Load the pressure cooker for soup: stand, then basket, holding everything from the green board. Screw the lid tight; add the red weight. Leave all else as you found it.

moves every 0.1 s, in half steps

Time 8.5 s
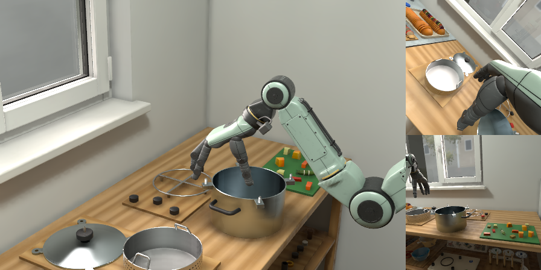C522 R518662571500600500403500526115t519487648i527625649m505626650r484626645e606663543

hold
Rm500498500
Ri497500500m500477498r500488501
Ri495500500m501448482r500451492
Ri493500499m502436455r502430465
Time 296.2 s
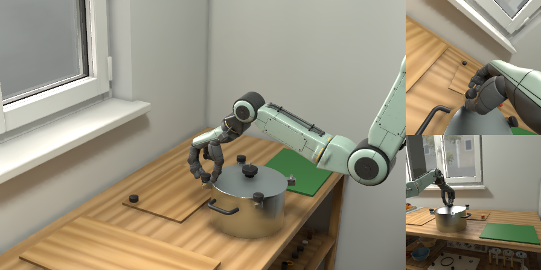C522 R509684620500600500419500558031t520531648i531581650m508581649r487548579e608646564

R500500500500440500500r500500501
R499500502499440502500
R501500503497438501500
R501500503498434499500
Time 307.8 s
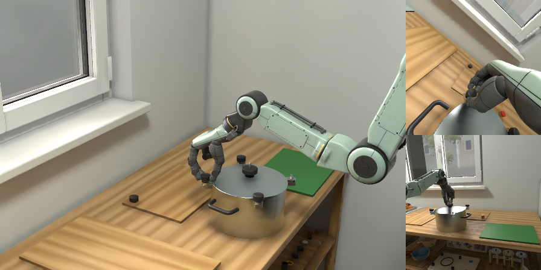C522 R509685620500600500415500553022t520536649i532575650m509577649r487552568e608645564

R500498500500560500500
R500498500500562500500
R498500499500564500500
R498498499501564498500
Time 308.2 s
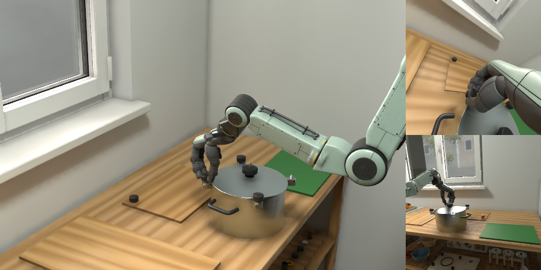C522 R508685620500600499449500586022t519536649i532575650m509577649r487552568e605645562

R499498502501568498500
R499500502500574500500
R499500502500576500500
R499498502501576498500
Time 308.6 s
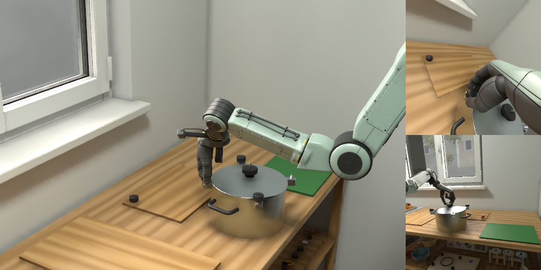C522 R508685620499600500501500600022t519535649i531575650m509577649r487552568e593641562

R499498502501576498500
R499498502498576499500
R499498502498576499500
R499498502498574499500
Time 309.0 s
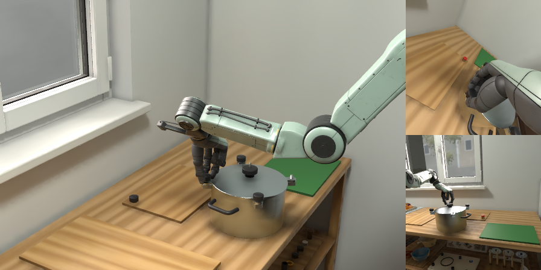C522 R508685620500600501556500583022t519536649i531575650m509577649r487552568e577631566

R501498503498550499500
R502498501498520499500
R502498501
Rt502509498i499496499r499500499
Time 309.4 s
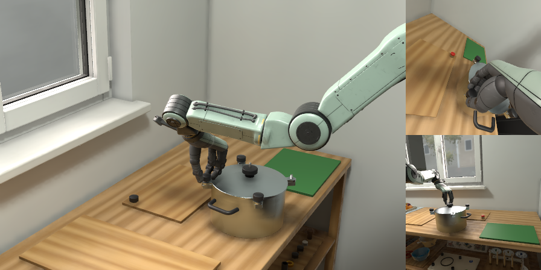C522 R508685620500600501574500568022t519536649i531575650m509577649r487552568e570626569

Rt502507498i499497499m499498499
Rt502509498i499496499m499497499
R502498501500498500500t501505499i499498500m500498500
R502498501500496500500t500501500i500499500m501500500
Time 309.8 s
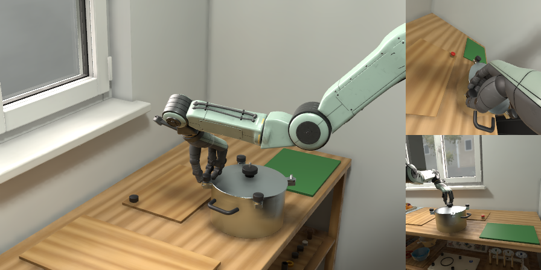C522 R508685620500600500573500568022t519535649i531575650m508577650r486552567e570626569

R503498499500492500500t500499500i500501500m501501500r501500501
R501500498500490500500
R500500500500480500500i500501500m500501500
R500500500500458500500t500499500i500501500m500502500
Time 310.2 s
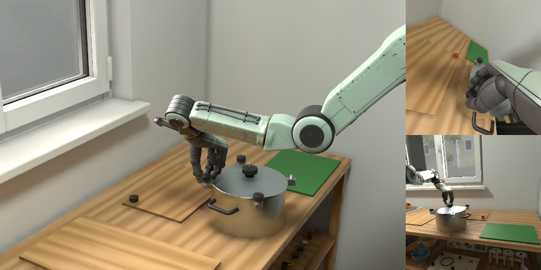C522 R508684620500600500566500575025t519533649i531577650m509578650r487552568e573628568

R501500498500440500500t500497500i500504500m500504500
R503500499500428500500t500496500
R503500499500422500500t500497500m500501500r500499501
R503500499500422500500t500499500r500498506
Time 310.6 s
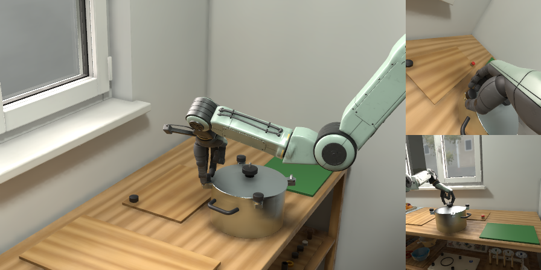C522 R508684620501600500519500598032t519530649i531580650m509582650r487551568e587638563

R502500501499424502500t500501500i500501500
R502502501501424503500r500499507
R502502501501428503500r500499506
R501500498499432502500r500499505
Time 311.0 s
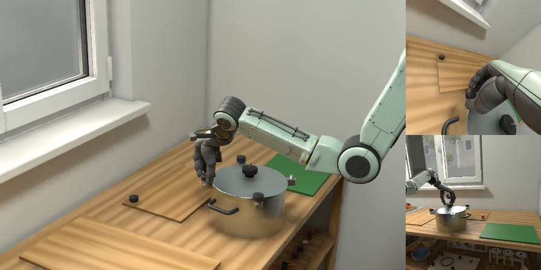C522 R509684620501600500463500593032t519531649i531581650m509581650r487549577e602644562

R500500500499436502500
R500500500499438502500
R502502501499438502500
R501500503499440502500
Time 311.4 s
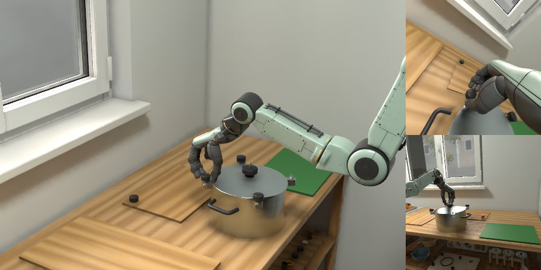C522 R509684620500600500424500564032t519531649i531581650m509581650r487548579e608646563

R502500501500440500500
R500500500500440500500
R499500502497438501500
R499500502497436501500
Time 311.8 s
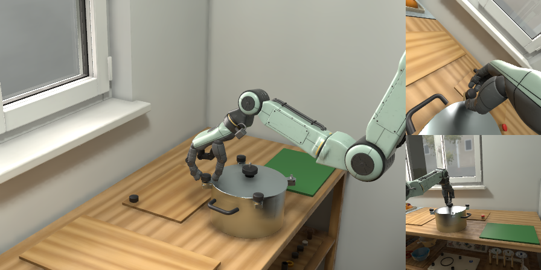C522 R509684620500600501403500523032t519531649i531581650m509581650r487548579e607644568

R501502503498434499500
R501500503500430500500
R499500502500428500500
R499500502498424499500
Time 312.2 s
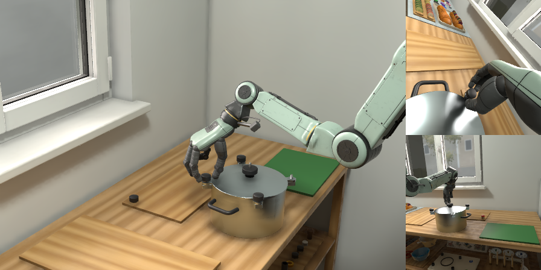C522 R509684620500600501404500471032t519531649i531581650m509581650r487548579e600640578

R499500502498422499500
R500500500499420497500
R500500500499420497500
R499498502498424499500
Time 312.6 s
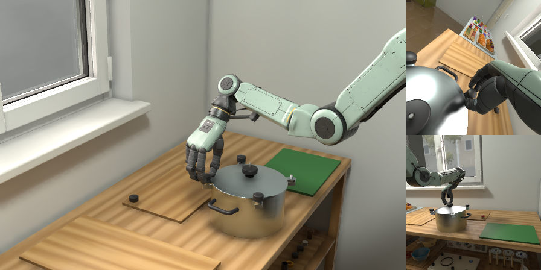C522 R509685621500600501439500421031t519531649i531581650m509581650r487548579e587629590

R500498500498428499500
R498498499501432498500
R498498499501438498500
R500498500501446498500
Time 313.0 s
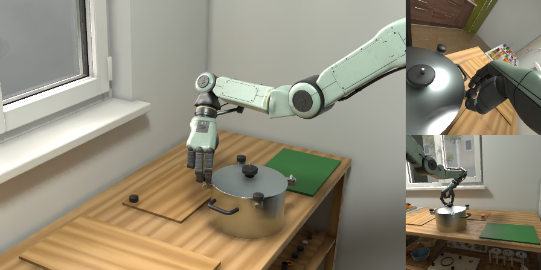C522 R508685621500600500486500401031t519531649i531581650m509581650r487548579e573614598

R500498500500466500500
hold
hold
hold
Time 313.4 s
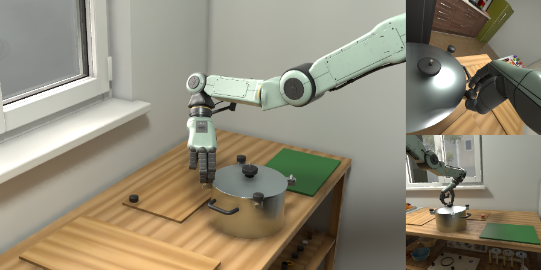C522 R508684621500600500501500400031t519531649i531581650m509581650r487548579e569609600

R500500500500504500500t500504500i499496500m499497500
R498500499500506500500t500506500i499494500m499495500
R500500500501508498500i500494500
R502500501500510500500t500502500i500499500m500495500
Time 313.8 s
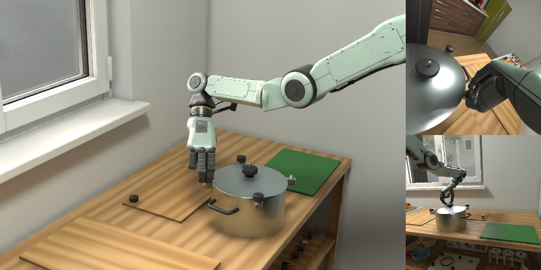C522 R508684621500600500497500400024t519535649i531577651m508578650r487548579e570610599

R502500501500520500500t501504499i500498499m500499499
R500500500500530500500t501508498i499496499m500497499r500500498
R500502500500546500500t502511497i499494498m500496498r500500496
R500500500500562500500m500495498
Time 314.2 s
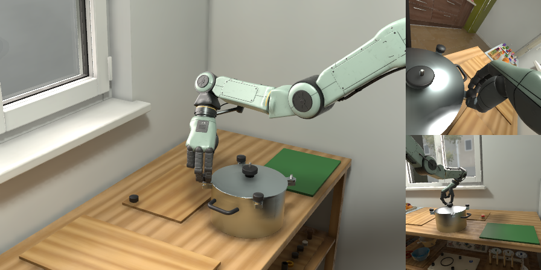C522 R508684621501600500474500404022t519536649i531577650m508578650r487549577e576618597

R503500499500570500500t502510497i499494498m500494498r500500496
R503500499501574503500r500500497
R501500498501576503500r500500497
R501500498500576500500r500501497
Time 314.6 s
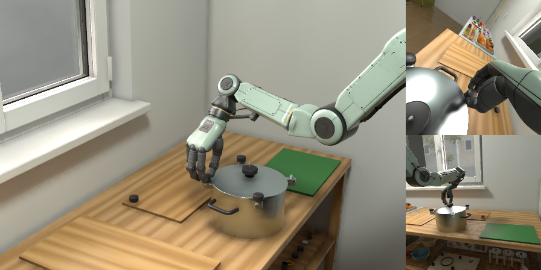C522 R509684620500600500427500432022t519536648i531576650m508577650r487549573e591632587

R500500500500576500500
R500500500502576501500r500501497
R501498498502574501500
R501498498502570501500t501511498r500501497
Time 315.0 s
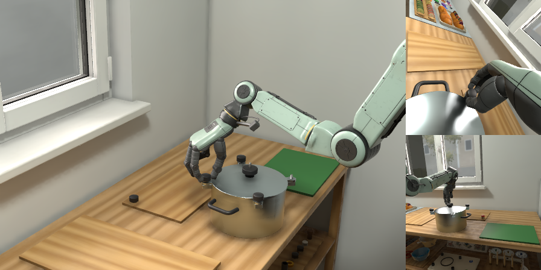C522 R509684620501600500401501483022t519536648i531576650m508577650r487550569e602641575

R500500500500566500500
R500498500500564500500
R500498500502564501500m500495498r499501499
R500500500502562501500
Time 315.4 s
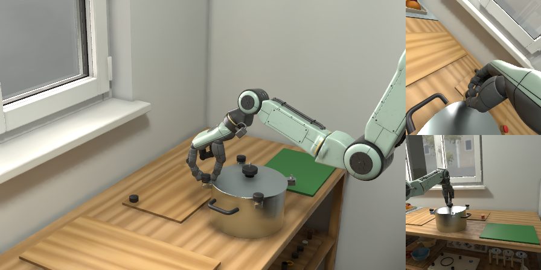C522 R509684620500600500406501533022t519536649i531576650m508577650r487551567e608645567

R500498500500560500500
R498498499500560500500
R498500499502560501500
R500498500502562501500
